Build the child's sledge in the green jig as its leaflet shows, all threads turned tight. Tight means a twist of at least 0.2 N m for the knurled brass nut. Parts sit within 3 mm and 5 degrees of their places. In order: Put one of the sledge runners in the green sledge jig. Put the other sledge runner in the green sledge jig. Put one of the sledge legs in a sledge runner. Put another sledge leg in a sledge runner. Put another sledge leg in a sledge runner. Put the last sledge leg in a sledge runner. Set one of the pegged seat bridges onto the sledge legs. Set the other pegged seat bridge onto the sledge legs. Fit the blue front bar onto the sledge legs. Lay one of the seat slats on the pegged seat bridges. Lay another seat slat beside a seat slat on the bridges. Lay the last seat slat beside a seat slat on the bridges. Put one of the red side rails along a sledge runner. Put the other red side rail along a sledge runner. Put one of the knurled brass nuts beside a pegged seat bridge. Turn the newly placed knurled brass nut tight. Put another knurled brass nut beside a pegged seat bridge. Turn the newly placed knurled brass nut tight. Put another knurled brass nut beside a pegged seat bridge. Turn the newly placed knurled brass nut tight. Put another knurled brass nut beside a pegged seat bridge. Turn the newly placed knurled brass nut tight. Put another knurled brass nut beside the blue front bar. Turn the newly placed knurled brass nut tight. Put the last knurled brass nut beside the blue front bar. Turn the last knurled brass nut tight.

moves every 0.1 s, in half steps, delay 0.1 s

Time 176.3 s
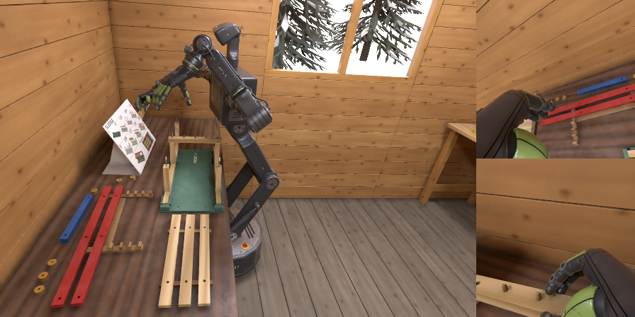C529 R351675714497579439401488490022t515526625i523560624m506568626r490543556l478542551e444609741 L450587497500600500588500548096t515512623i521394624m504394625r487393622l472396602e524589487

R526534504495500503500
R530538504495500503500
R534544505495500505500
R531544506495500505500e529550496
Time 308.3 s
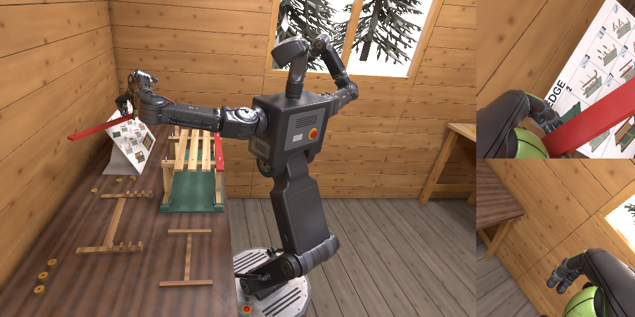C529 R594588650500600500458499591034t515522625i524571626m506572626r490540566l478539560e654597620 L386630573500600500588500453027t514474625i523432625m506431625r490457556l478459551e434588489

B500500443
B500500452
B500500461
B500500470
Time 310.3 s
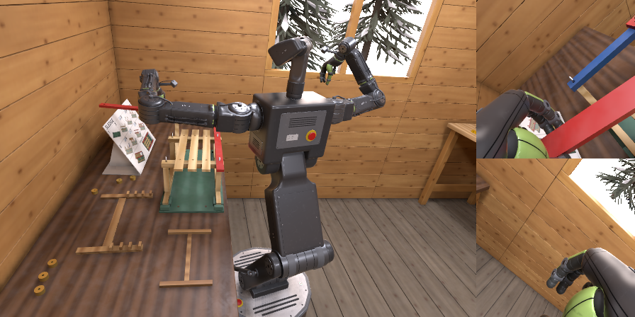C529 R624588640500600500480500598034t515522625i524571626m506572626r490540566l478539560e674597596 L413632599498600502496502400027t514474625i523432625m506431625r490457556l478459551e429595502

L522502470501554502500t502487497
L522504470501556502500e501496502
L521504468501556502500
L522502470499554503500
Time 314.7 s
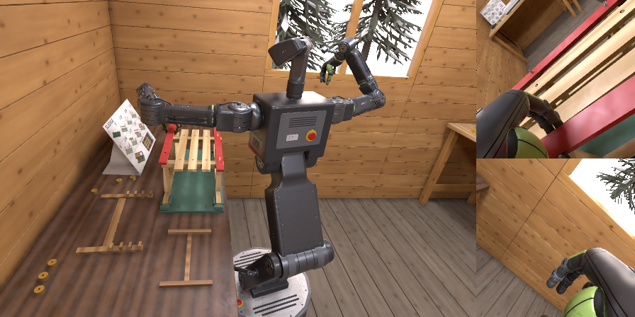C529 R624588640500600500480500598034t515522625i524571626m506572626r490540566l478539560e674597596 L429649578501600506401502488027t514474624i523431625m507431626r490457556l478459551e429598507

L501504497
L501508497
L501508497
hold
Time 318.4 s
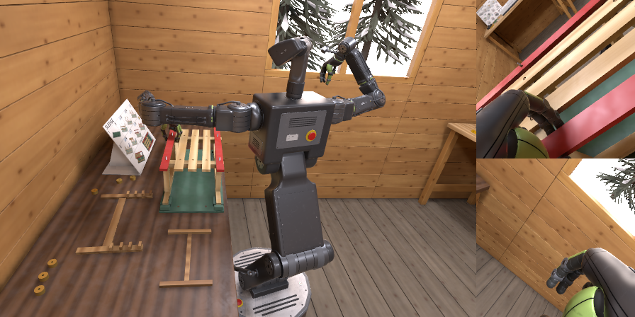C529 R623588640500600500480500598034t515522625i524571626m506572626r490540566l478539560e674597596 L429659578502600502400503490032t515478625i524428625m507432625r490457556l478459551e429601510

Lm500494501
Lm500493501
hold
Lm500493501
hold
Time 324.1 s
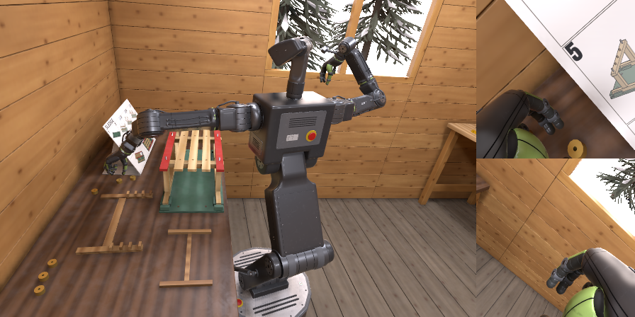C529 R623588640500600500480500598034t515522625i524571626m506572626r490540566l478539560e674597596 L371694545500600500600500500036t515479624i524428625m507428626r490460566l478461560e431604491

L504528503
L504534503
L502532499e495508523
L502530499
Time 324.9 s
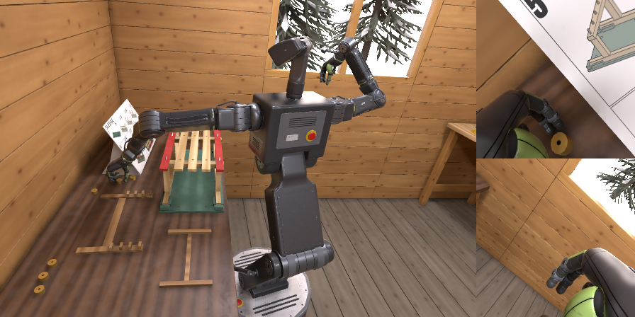C529 R623588640500600500480500598034t515522625i524571626m506572626r490540566l478539560e674597596 L371704545500600500600500501036t515479624i524428625m507428626r490460566l478461560e430607497

hold
Lt500496500i500505500m500506500
hold
Lt500496500i500505500m500506500
Lt500497501i500505500m500506500
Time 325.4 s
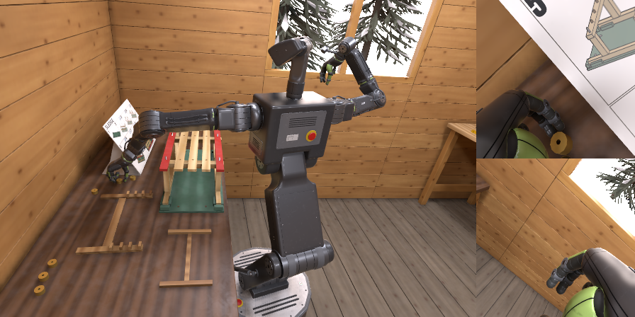C529 R623588640500600500480500598034t515522625i524571626m506572626r490540566l478539560e674597596 L371704546500600500600500501029t515476624i524432625m507432626r490460566l478461560e430607497

Lt500497501i500505500m500506500
Lt500496500i500505500m500506500
Lt500499500i500506500m500501500
Lt500495499i500502500m500502499
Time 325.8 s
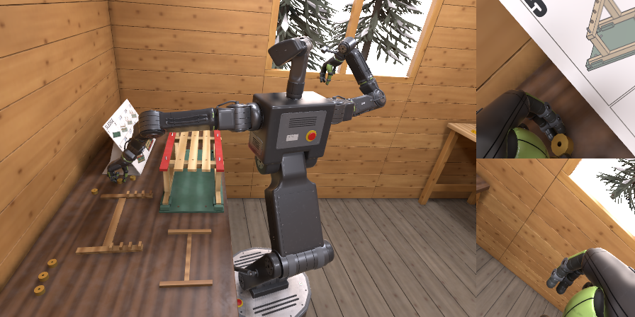C529 R623588640500600500480500598034t515522625i524571626m506572626r490540566l478539560e674597596 L371704545500600500600500501022t515474625i524437626m507438626r490460566l478461560e430607497

Lt500491498i499503499m499504498r500500498l501500498
Lt501489497m499505498r500500497
Li499503498l501500497
Lt501490498i500505498m500506498r500500497l501500497
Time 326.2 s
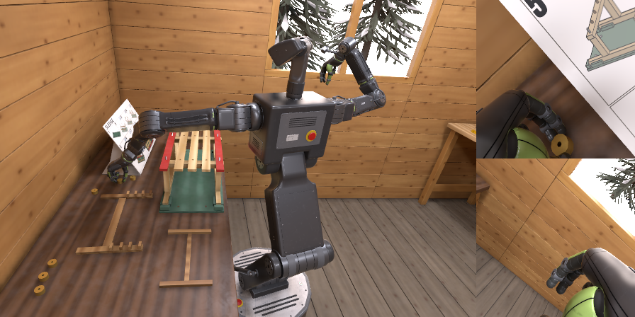C529 R623588640500600500480500598034t515522625i524571626m506572626r490540566l478539560e674597596 L371704546500600500600500501020t515473625i523437626m506438626r490460565l479461558e430607497

Lr500500497
Lr500500497l500500498
Li499505499m500505498r500500497l500500498
hold
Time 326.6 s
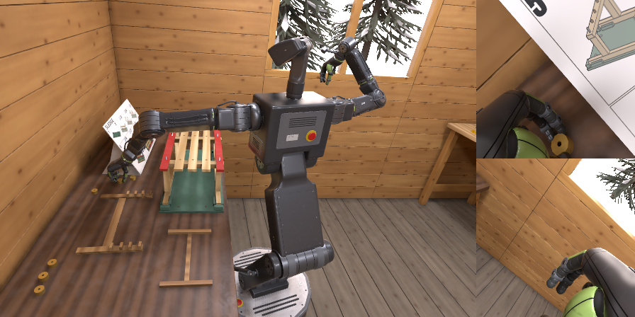C529 R623588640500600500480500598034t515522625i524571626m506572626r490540566l478539560e674597596 L371704545500600500600500501019t515472625i524438625m506439626r490460561l479461555e430607497

Lr500499497l500499498
L500498500
hold
Lr499499499l500499499
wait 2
L502478499r500498499l500499499
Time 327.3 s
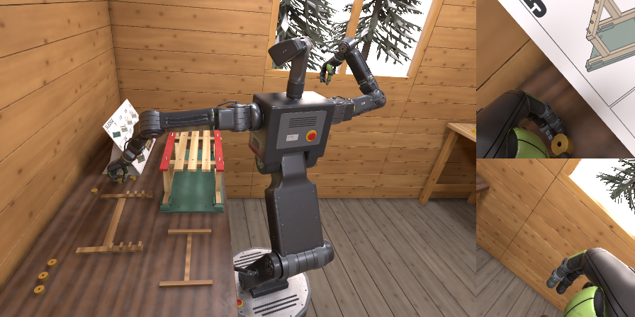C529 R623588640500600500480500598034t515522625i524571626m506572626r490540566l478539560e674597596 L371704546500600500600500501019t515473625i524438626m506439626r490459557l478459552e430607497

L502458499
L501440497
L501432497500498500500
L501440497t501488497i499506498
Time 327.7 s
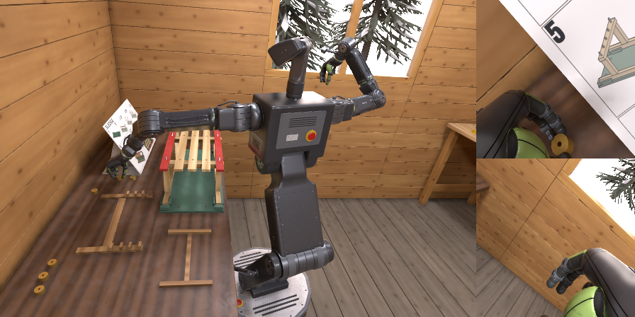C529 R623588640500600500480500598034t515522625i524571626m506572626r490540566l478539560e674597596 L371697546500600500600500501019t515473625i524438626m506439626r490457556l478458551e431605493

L502456499t501487497m500506498
L502476499t501486497i499507498r500500499
hold
hold
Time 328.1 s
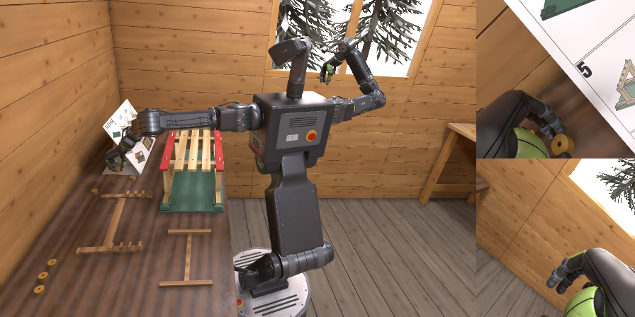C529 R624588640500600500480500598034t515522625i524571626m506572626r490540566l478539560e674597596 L371688546500600500600500502019t515472625i524438625m507439626r490457556l478458551e432603489

hold
hold
hold
L501478497
L501456497
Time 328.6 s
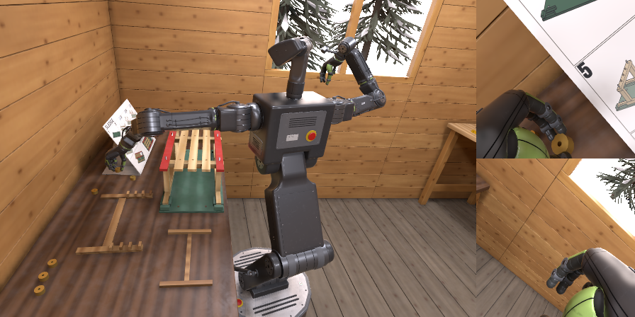C529 R623588640500600500480500598034t515522625i524571626m506572626r490540566l478539560e674597596 L371688545500600500600500502019t515472625i524438626m507439626r490457556l478458551e432603489

L502432499
L502414499
L502400499
L504392498
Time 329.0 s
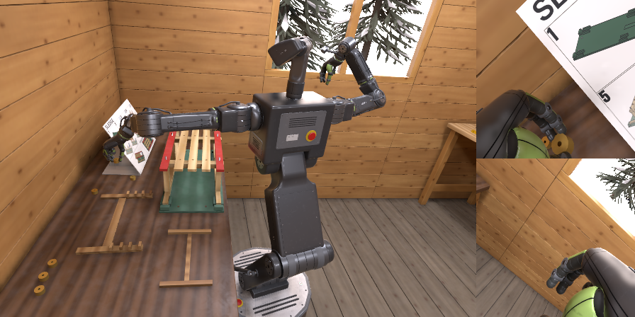C529 R623588640500600500480500598034t515522625i524571626m506572626r490540566l478539560e674597596 L371673545500600500600500502019t515472625i524438626m507439626r490457556l478458551e433601483

L508388502500504500500
L515390507500510500500
L532398521500520500500
L549410532500528500500
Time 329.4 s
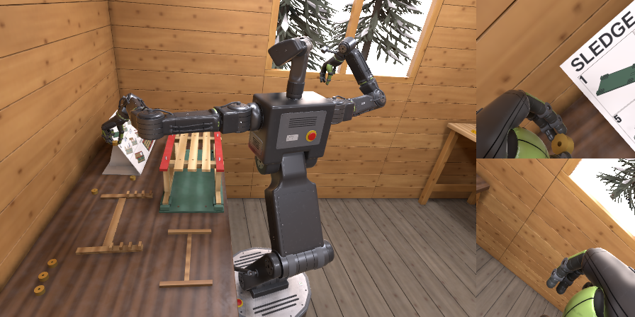C529 R623588640500600500480500598034t515522625i524571626m506572626r490540566l478539560e674597596 L373650547500600500600500497019t515472625i524438626m507439626r490457556l478458551e435599479

L566430546500538500500
L578450555500548500500e500504496
L587470559499552498500e499504498
L591482562500554500500e496502502
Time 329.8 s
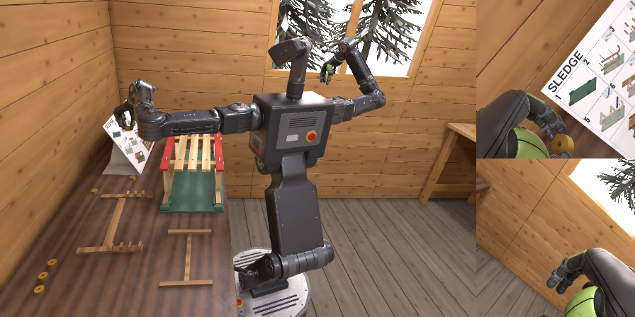C529 R624588640500600500480500598034t515522625i524571626m506572626r490540566l478539560e674597596 L387637557500600500594500467019t515472625i524438626m507439626r490457556l478458551e436599477

L589490563500554500500e496498509
L589498563500554500500e494498515
L592502564500556500500e493498520
L591504562499556498500
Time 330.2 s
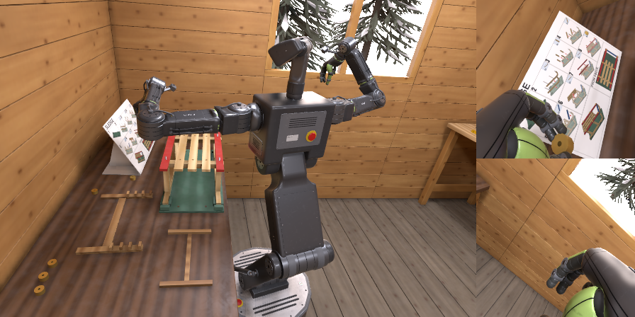C529 R624588640500600500480500598034t515522625i524571626m506572626r490540566l478539560e674597596 L406635571499600500574501433019t515472625i524438626m507439626r490457556l478458551e435599479

L587506559499552498500
L581512556502548499500
L562528543502538499500
L543542529502526499500
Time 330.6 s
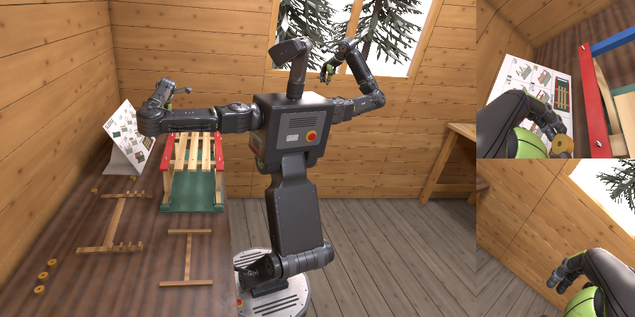C529 R624588640500600500480500598034t515522625i524571626m506572626r490540566l478539560e674597596 L424638584500600500544500410019t515472625i524438626m507439626r490457556l478458551e432599485

L521544514502514499500
L508534502
L501518497t502488497
Lt501490497i498506498m500505498
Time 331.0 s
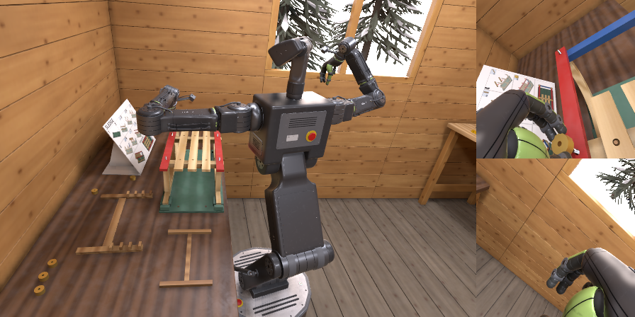C529 R624588640500600500480500598034t515522625i524571626m506572626r490540566l478539560e674597596 L428647587500600500536500407019t515472625i524438626m507439626r490457556l478458551e432600487

hold
hold
L503504496i499505499
L503510496499500503500
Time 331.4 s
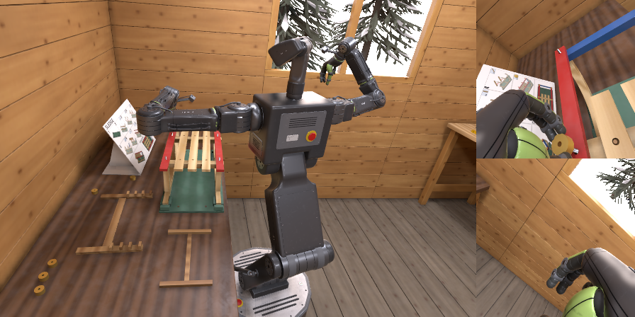C529 R624588640500600500480500598034t515522625i524571626m506572626r490540566l478539560e674597596 L428647586500600500536500407019t516473625i523438625m507439626r490457556l478458551e432600487

L504514495
L505512497499500503500
L504506498499500503500
hold
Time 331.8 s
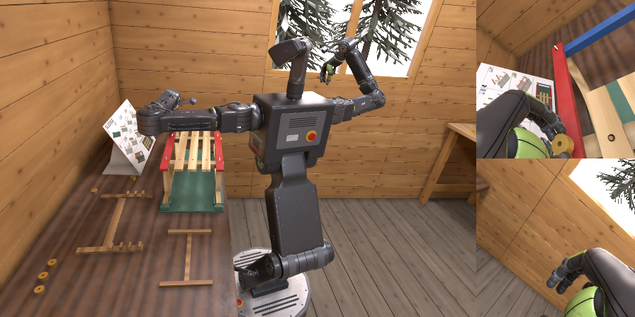C529 R624588640500600500480500598034t515522625i524571626m506572626r490540566l478539560e674597596 L429650586498600500536500407019t516472625i523437626m507439626r490457556l478458551e432600487

L501502497i499506498
L501506497
L501510497t501489498
L500508500t501488497
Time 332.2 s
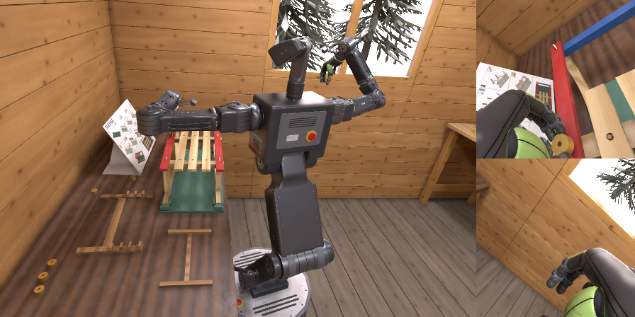C529 R624588640500600500480500598034t515522625i524571626m506572626r490540566l478539560e674597596 L429651586498600500536500407019t516472625i523438626m507439626r490457556l478458551e432600487

L502504499
L501500497
L501498497
hold
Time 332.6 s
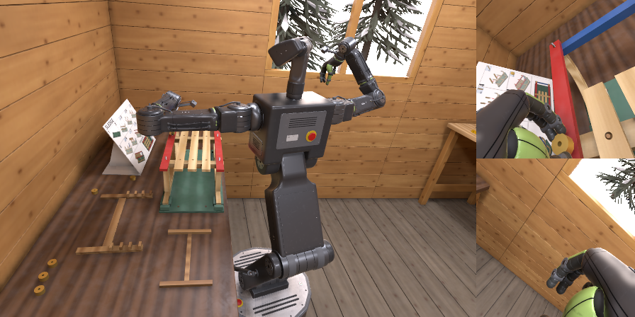C529 R624588640500600500480500598034t515522625i524571626m506572626r490540566l478539560e674597596 L429653586498600499536500407019t516472625i523438626m507439626r490457556l478458551e432600487

Li499507498m499506498
L501502497502500499500t501487497
L501504497504504498500
L501502497500532500500m500506497
L502498499499562503500t500490497i499506498m500505497
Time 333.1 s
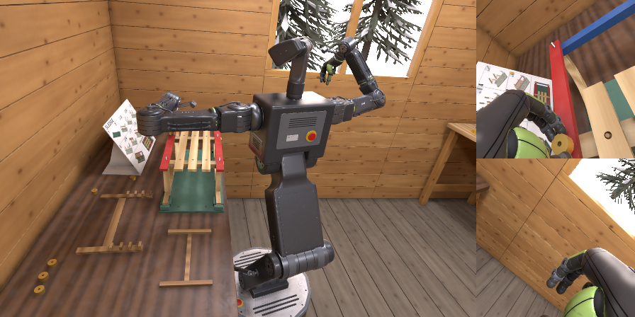C529 R624588640500600500480500598034t515522625i524571626m506572626r490540566l478539560e674597596 L429653586499600501535501406019t516472625i523437626m506439626r490457556l478458551e432600487

L502498499499576503500t500489497i499507498m500506497
L502496499500578500500t500487497
L502498499500580500500t500486497i499508498
L504498498500586500500t500485496i499508497m500507497
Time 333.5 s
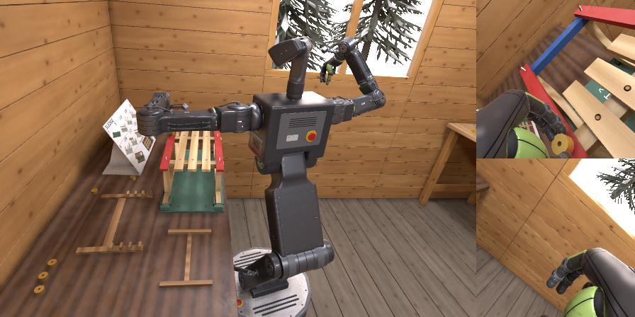C529 R624588640500600500480500598034t515522625i524571626m506572626r490540566l478539560e674597596 L429653586498600500485500401019t516472625i523437626m506439625r490457556l478458551e432600488

L504498500500594500500
L504498500500602500500t500486496
L504498500500606500500i499508498e491504592
L506498499500608500500
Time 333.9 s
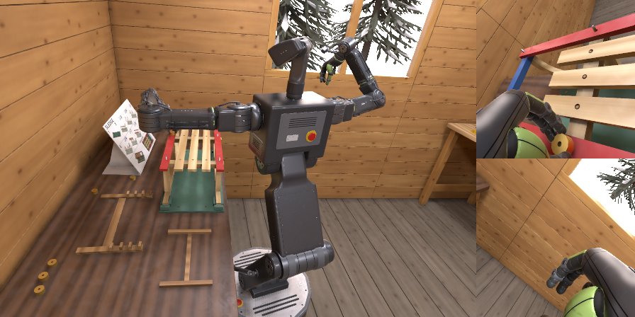C529 R623588640500600500480500598034t515522625i524571626m506572626r490540566l478539560e674597596 L429653586499600502427501432019t516472625i524438625m506439625r490457556l478458551e429602500

L506498499501606502500
L506500499498608501500
L504500498498608501500e517496598
L504498498498602501500
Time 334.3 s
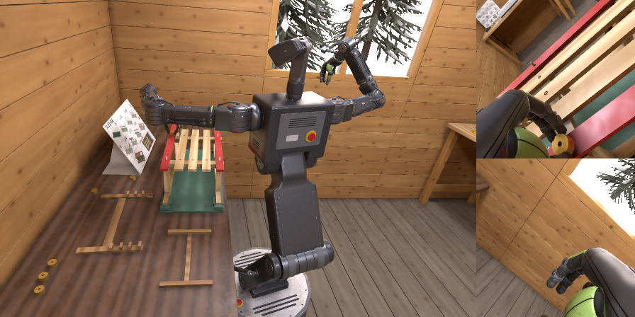C529 R623588640500600500480500598034t515522625i524571626m506572626r490540566l478539560e674597596 L429653586501600502400501504018t516473625i524438625m507440625r490457556l478458551e430603521

L504500498499592503500e517482564
Re498500501 L504500498499586503500t499488497i499506498m500504499e517464552
L504500498499592503500t499496499i499502499m500502499e519448547
L503500496497598504500t500501500i500499500m500499500e518448538
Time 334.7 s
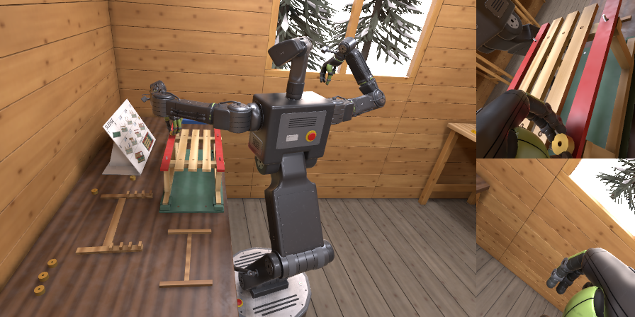C529 R624588640500600500480500598034t515522625i524571626m506572626r490540566l478539560e674597596 L430653586503600501425501567019t516472625i524438626m507440625r490457556l478458551e433599535

L501500497497568504500t500503500i500497500m500497500
Lt499505500i500495500m500495500
Lt499505500i500493500m500491500r500502503l500500502
Lt499503500i500495500r500502506l501502505
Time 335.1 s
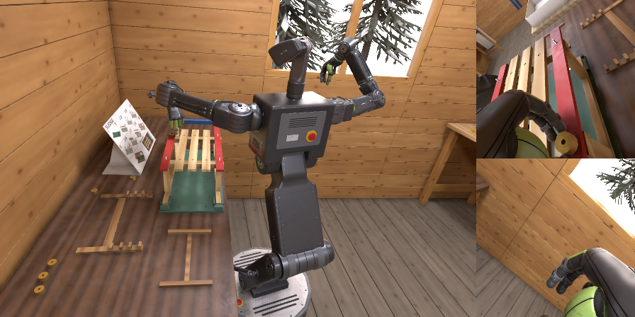C529 R624588640500600500480500598034t515522625i524571626m506572626r490540566l478539560e674598596 L430653586502600499464502593025t517476625i524435625m507437625r490457556l478458551e435592540

L498498496t499499500m500496500r500501505l500501503
Lr500500503l501502505
Lr500500502
L500498496r500500502l501501504
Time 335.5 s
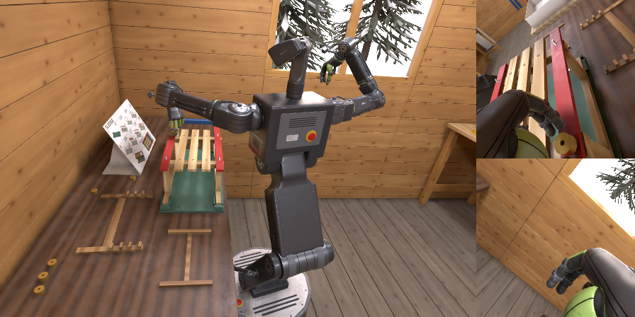C529 R624588640500600500480500598034t515522625i524571626m506572626r490540566l478539560e674598596 L430653585502600499464502593032t515477625i524430626m507430625r490459561l478460555e435592540

Lr500500502l500500502
Lr500500502
Lr500500502l500500501
Lt500499499
L496498497502478499500r500500502
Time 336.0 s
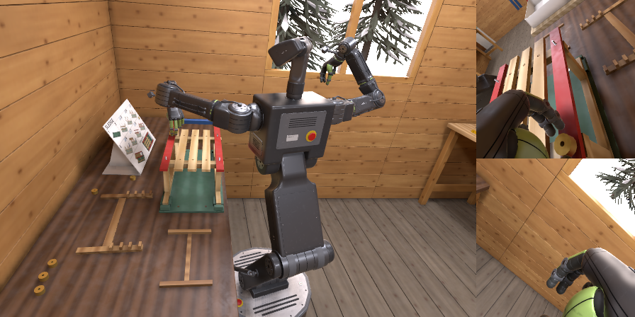C529 R624588640500600500480500598034t515522625i524571626m506572626r490540566l478539560e674598596 L430653585502600499464502593032t515477625i524430626m507430625r490459564l478461559e435592540

L490496499502432499500e495504491
L487496498500396500500e490508474
L491496496500382500500e481512449
L497498495502380499500e477506424
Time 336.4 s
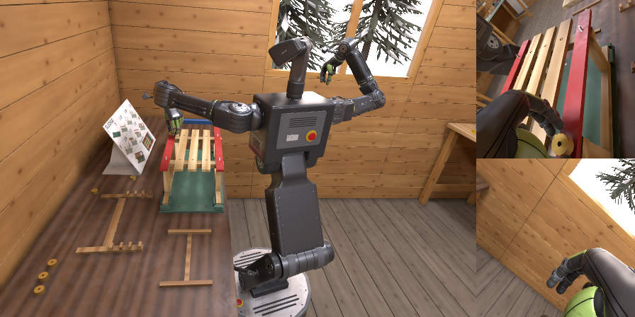C529 R624588640500600500480500598034t515522625i524571626m506572626r490540566l478539560e674597596 L428653586501600500428501569031t515476624i524430626m507430625r490459566l478461560e434593537

L502496495502380499500
L503498494502380499500
L503496496502380499500
L504496498502384499500e498508383
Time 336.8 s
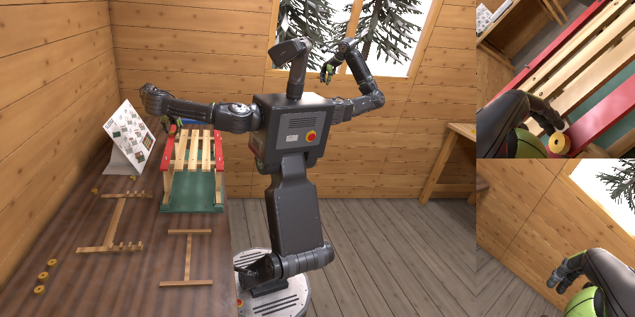C529 R624588640500600500480500598034t515522625i524571626m506572626r490540566l478539560e674598596 L428653585500600500401500488031t515476624i524430626m507430625r490459566l478461560e429595518

L504496500503386501500
L504496500503392501500
L504496500504404500500
L504496500504416500500
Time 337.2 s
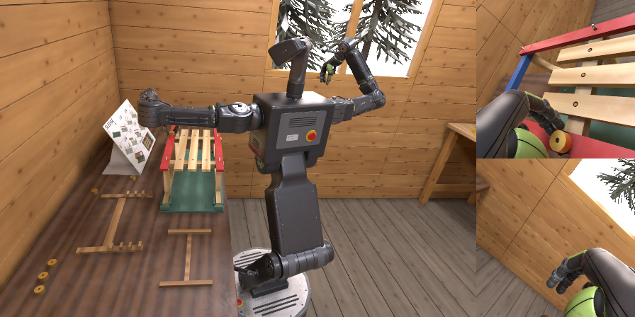C529 R624588640500600500480500598034t515522625i524571626m506572626r490540566l478539560e674597596 L428654585500600500443499418031t515476624i524430626m507430625r490459566l478461560e430597495

L504496500502420499500
L504496500502424499500
L503498501502424499500
L503498501502422499500
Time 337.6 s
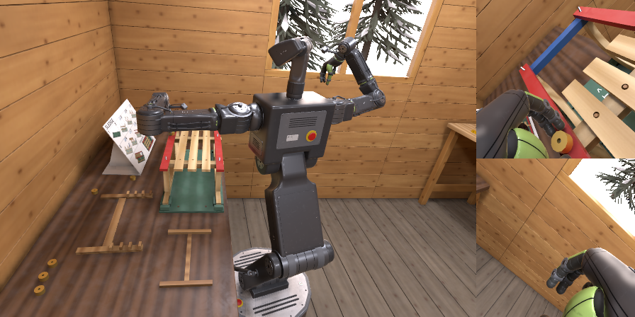C529 R624588640500600500480500598034t515522625i524571626m506572626r490540566l478539560e674597596 L429653585499600500499500400031t515476624i524430626m507430625r490459566l478461560e432600486

L503498501500418500500
L503498501500416500500
L501498502500410500500
L501498502501400497500
